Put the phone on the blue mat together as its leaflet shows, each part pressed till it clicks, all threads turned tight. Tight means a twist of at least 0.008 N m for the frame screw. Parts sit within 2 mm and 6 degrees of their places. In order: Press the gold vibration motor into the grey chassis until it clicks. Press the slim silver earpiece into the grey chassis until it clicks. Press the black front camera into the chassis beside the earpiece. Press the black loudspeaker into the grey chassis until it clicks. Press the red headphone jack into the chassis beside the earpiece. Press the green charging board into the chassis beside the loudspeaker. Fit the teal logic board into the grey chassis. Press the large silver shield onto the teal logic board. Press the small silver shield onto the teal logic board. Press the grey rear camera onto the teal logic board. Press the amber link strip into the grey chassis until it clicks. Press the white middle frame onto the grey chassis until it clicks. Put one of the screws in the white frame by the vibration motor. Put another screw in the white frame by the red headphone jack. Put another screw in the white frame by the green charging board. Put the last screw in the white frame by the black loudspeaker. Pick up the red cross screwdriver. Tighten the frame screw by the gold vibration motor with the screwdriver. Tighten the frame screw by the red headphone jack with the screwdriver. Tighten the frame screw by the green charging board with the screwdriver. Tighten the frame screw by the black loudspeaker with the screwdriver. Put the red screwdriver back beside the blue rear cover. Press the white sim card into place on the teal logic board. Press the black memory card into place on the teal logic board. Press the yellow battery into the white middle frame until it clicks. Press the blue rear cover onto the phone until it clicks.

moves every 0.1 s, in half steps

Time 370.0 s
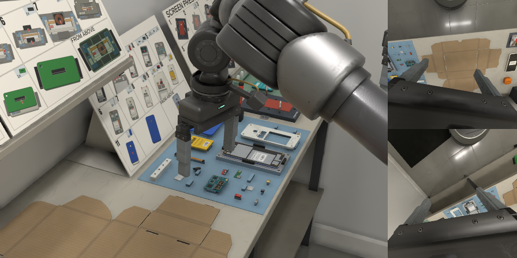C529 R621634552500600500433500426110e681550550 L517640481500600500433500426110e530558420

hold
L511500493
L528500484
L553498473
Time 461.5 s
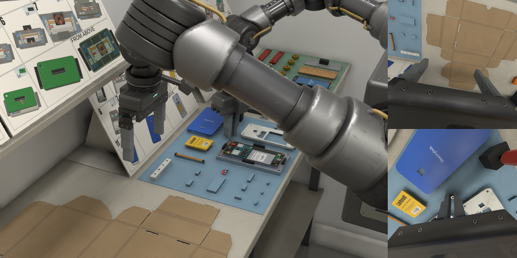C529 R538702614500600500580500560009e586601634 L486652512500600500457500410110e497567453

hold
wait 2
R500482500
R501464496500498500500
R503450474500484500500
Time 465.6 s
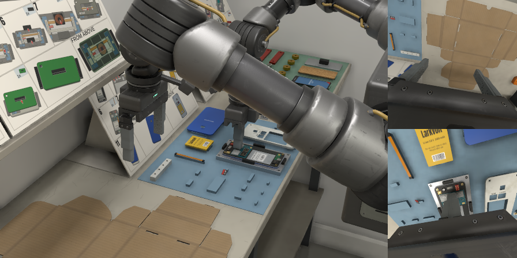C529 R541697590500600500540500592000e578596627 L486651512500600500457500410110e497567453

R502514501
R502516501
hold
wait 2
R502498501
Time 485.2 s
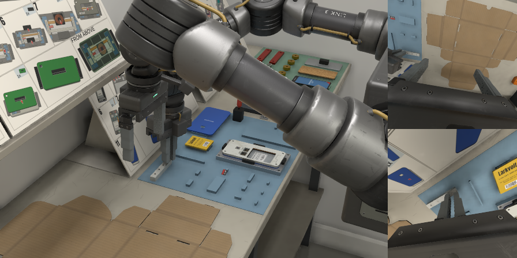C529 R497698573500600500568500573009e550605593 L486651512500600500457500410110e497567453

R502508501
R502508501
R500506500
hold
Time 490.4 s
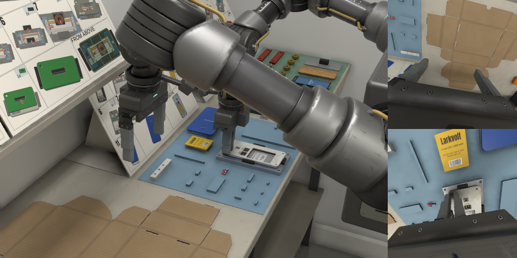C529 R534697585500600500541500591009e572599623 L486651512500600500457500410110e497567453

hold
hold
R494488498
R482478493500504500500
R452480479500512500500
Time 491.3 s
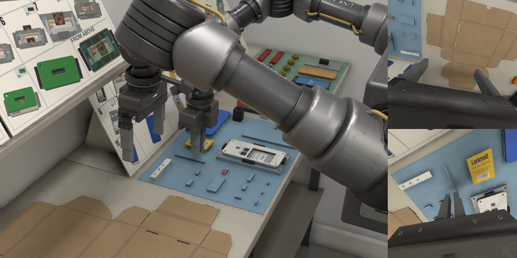C529 R512694575501600500557500582009e560598609 L486652512500600500457500410110e497567453

R401500457500524500500
R414504463500522503500
R432510470500518503500
R460518483502510501500
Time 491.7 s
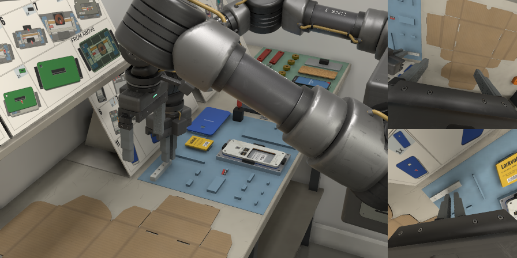C529 R496695568500600500568500573009e549602592 L486652512500600500457500410110e497567453

R484522494
R497514500
hold
hold
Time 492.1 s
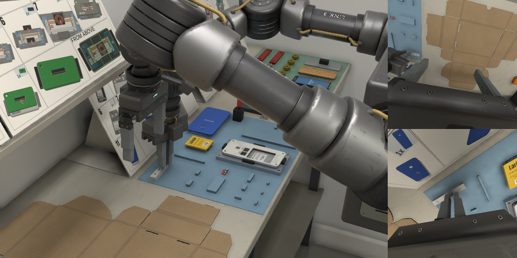C529 R495698568500600500569500573009e548605588 L486651512500600500457500410110e497567453

hold
R500504500
R500508500
R500508500
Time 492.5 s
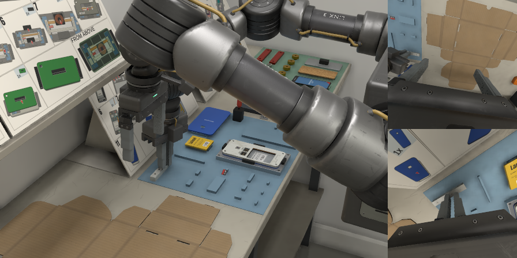C529 R495699568500600500569500573009e548606588 L486652512500600500457500410110e497567453

R500506500
hold
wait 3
R502500501
hold
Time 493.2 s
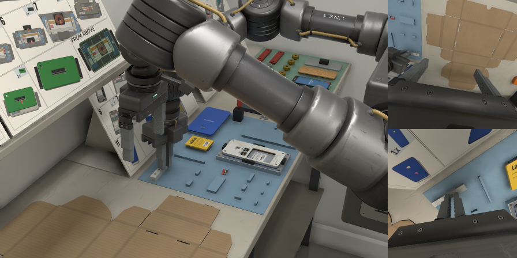C529 R495699568500600500569500573009e547606588 L486652512500600500457500410110e497567453

hold
hold
R500500500500500500491
hold
hold
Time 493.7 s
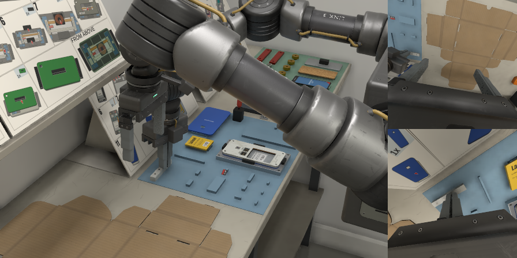C529 R495699568500600500569500573003e548606588 L486652512500600500457500410110e497567453

hold
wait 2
R504480501
R514464509500498500500
R549468532500490500500
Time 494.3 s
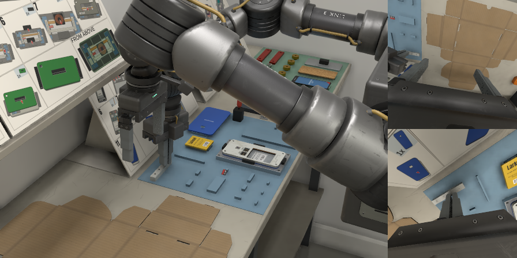C529 R496696569500600501568500573003e549603590 L486652512500600500457500410110e497567453

R584486556498482499500
R605498571498478499500e569476611
R610500574498478499500e576476603
R612500574500476500500
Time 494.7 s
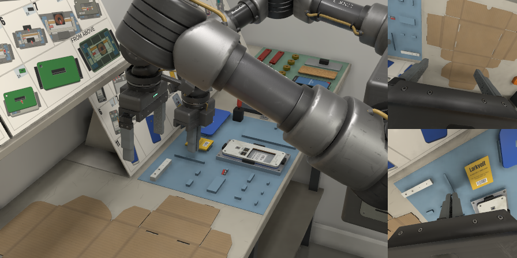C529 R515694582500600500557500582003e561598611 L486651512500600500457500410110e497567453

R608500570500476500500
R599500566500478497500
R587500558500482497500
R561504539500488500500
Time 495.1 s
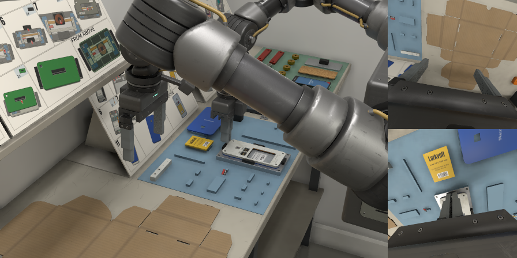C529 R535694595500600500544500590003e578596627 L486651512500600500457500410110e497567453

R533506522500494500500
R514506509
R503502503
hold
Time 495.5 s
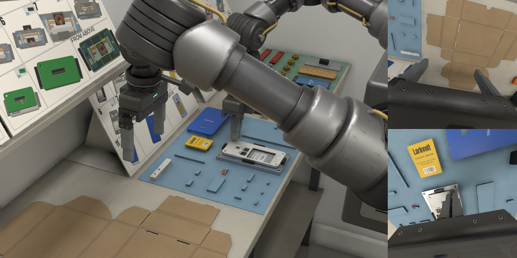C529 R540695598500600500541500591003e583597631 L486652512500600500457500410110e497567453

hold
R500506500500498500500
R500510500
R500512500
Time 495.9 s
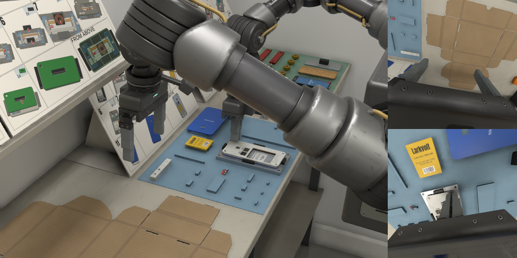C529 R540696598500600500541500591003e582598631 L486651512500600500457500410110e497567453

R500508500
hold
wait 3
R500498500500500500510
R500498500500500500507
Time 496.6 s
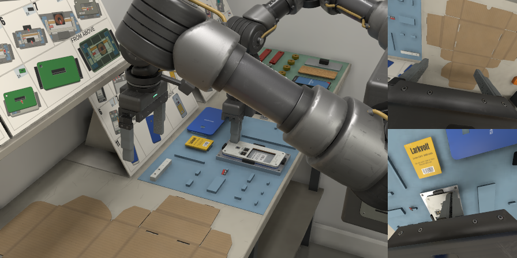C529 R540697598500600500541500591003e582599631 L486652512500600500457500410110e497567453

hold
hold
hold
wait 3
R494488495500502500500
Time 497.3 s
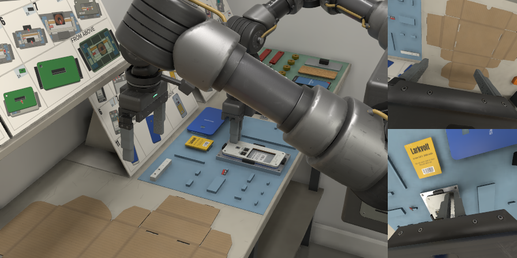C529 R540697598500600500541500591010e582598631 L486652512500600500457500410110e497567453

R485476487500504500500
R455480466500510500500e458484466
R428492446500514500500
R409500431500518500500
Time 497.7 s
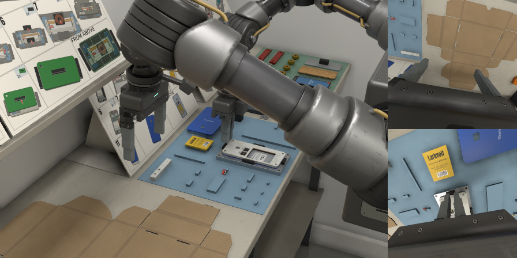C529 R531694592500600500546500589010e574596624 L487651512500600500457500410110e497567453

R406500428500520500500
R403500429500520500500
R405500427500520500500
R406498428502518501500
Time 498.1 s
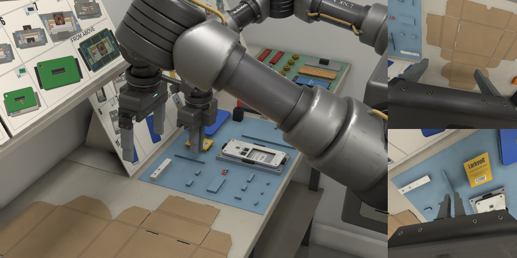C529 R511694577501600500559500581010e558599607 L486651512500600500457500410110e497567453

R408500429502518501500
R417504440502516501500
R433508450500514503500
R460516473
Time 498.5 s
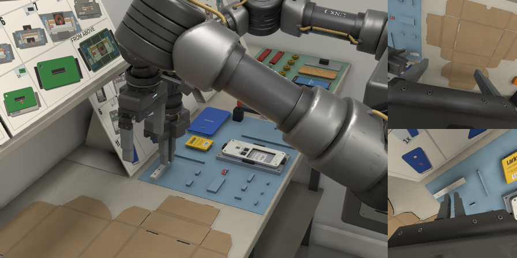C529 R495695564501600500568499574010e547603587 L486652512500600500457500410110e497567453

R485520490
R497516500500500500500
hold
hold
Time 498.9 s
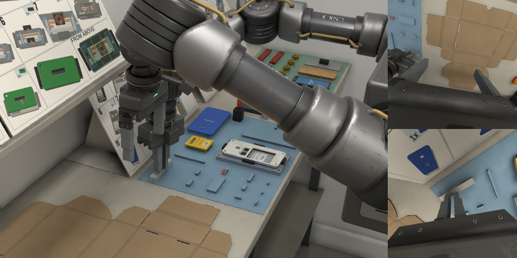C529 R493698563500600500569500573010e546606583 L486651512500600500457500410110e497567453

hold
R499502502
R500506503
R502508501
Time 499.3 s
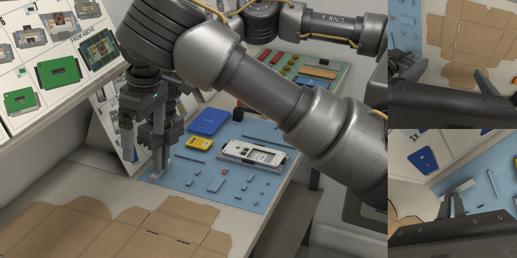C529 R492698563500600500568500573010e546606584 L486651512500600500457500410110e497567453

R500506500
hold
hold
hold
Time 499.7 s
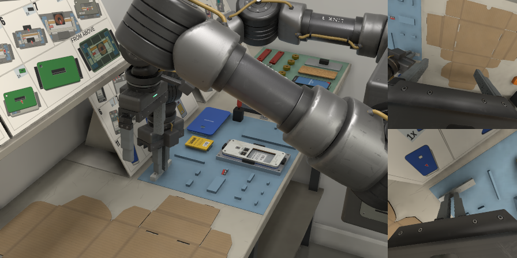C529 R492699563500600500568500573010e546607583 L486652512500600500457500410110e497567453

R500500500500500500490
hold
hold
hold
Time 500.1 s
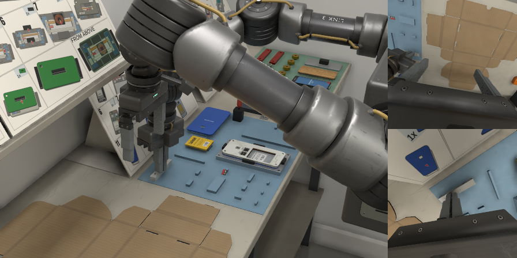C529 R492699563500600500568500573002e546607583 L486651512500600500457500410110e497567453

hold
hold
R504482501
R515468504e509468520
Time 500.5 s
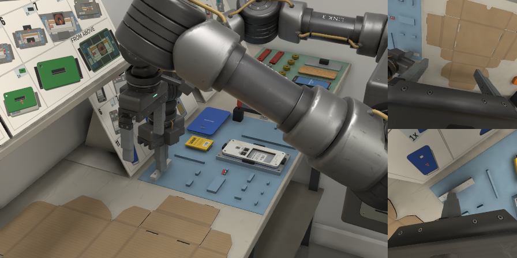C529 R493697563500600500568500573000e546606584 L486652512500600500457500410110e497567453

R554472516500494500500
R570488519500492500500
R547496512
hold
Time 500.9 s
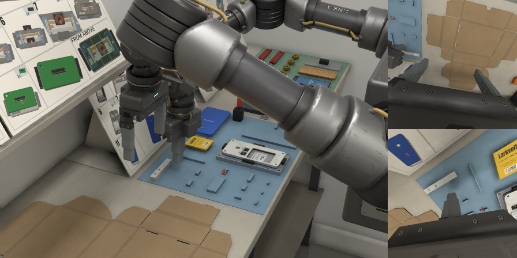C529 R503694566499600500566500575000e551601595 L487651513500600500457500410110e496567453

hold
R500500497
hold
hold
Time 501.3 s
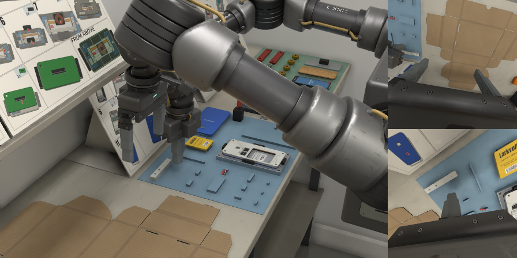C529 R503694565500600500566500575000e551601595 L486652512500600500457500410110e497567453

R488498498500490500510
R474498494500478500509
R456502490500466500500
R449506489500460500500
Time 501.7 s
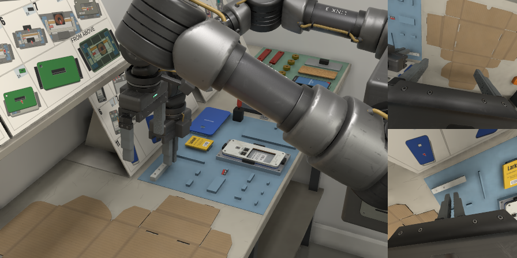C529 R496694564500600500552500586008e549601590 L486652512500600500457500410110e497567453

R462514492500470500500
R484522497499486502500
R497518500
hold
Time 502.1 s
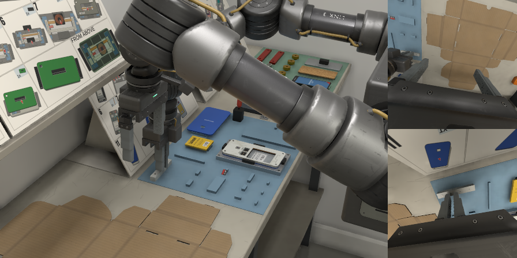C529 R493698564500600499543500590008e546604584 L486652512500600500457500410110e497567453

hold
R501500498
hold
hold
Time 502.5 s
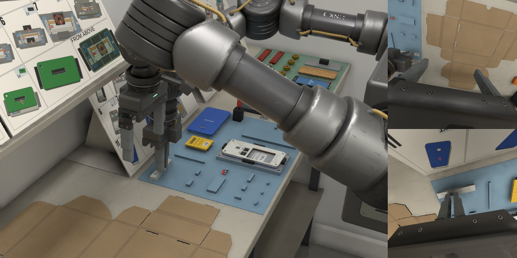C529 R493698563500600499543501590008e546604585 L486652512500600500457500410110e496567453

hold
R498504499
R498506496
R500508497
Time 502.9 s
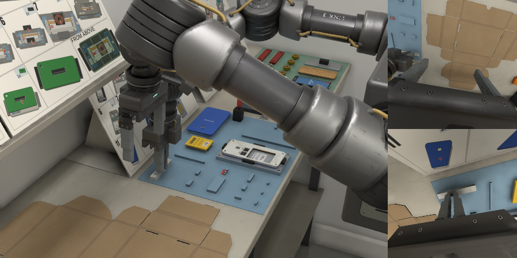C529 R493699563500600499543501590008e546604584 L486652512500600500457500410110e496567453

R500506500
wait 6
R500500500
hold
hold
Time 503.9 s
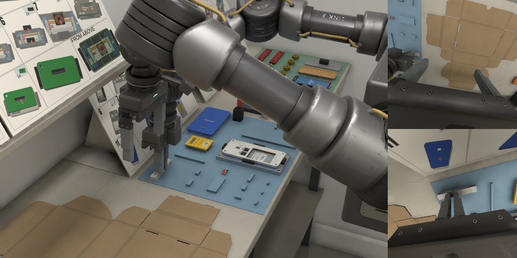C529 R493699563500600499543501590008e546605584 L486652512500600500457500410110e496567453

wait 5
R500500497500500500492
hold
hold
R500500500
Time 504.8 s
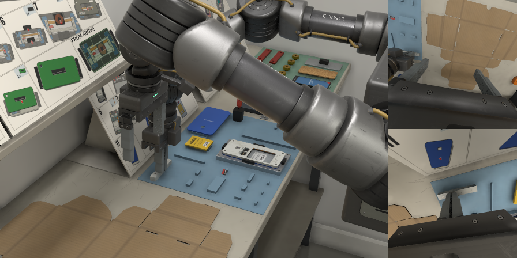C529 R493699563500600499543501590002e546605584 L486652512500600500457500410110e496567453

hold
hold
R504480501
R513466503
R554466513
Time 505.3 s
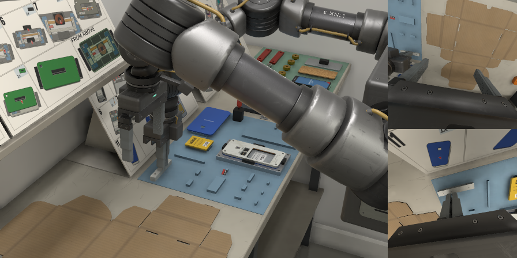C529 R494695563499600500543501590002e547602586 L486652512500600500457500410110e496567453

R598486526
R621496535
R629500536498498499500e561482596
R631500535500498497500
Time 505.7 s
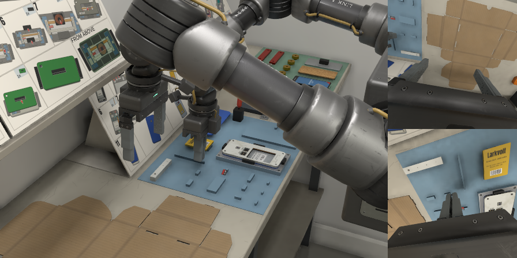C529 R519694570499600500542501591002e558598606 L486652512500600500457500410110e496567453

R631500533
R631500533
R631500535
R629500536
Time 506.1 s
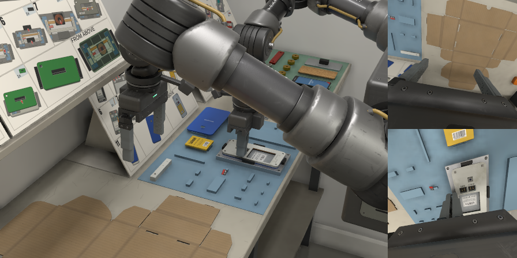C529 R545694577499600500542500591002e572597622 L486652512500600500457500410110e496567453

R627502534
R618502530e569500551
R599500524e558500537
R569504517501498498500e541502529
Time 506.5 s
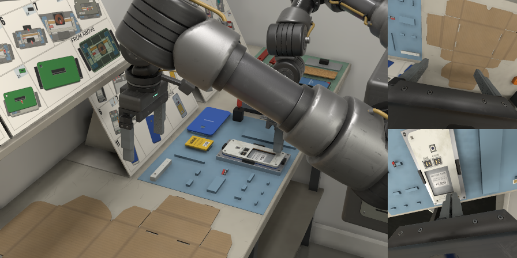C529 R567694583499600500542500591002e586597633 L486651512500600500457500410110e496567453

R541508510
R519506505
hold
hold
hold
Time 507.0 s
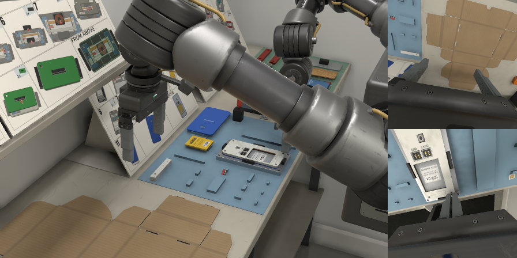C529 R571695584500600500541500591002e589598635 L486652512500600500457500410110e497567453

R498506499
R497512497
R498512499
R500508500
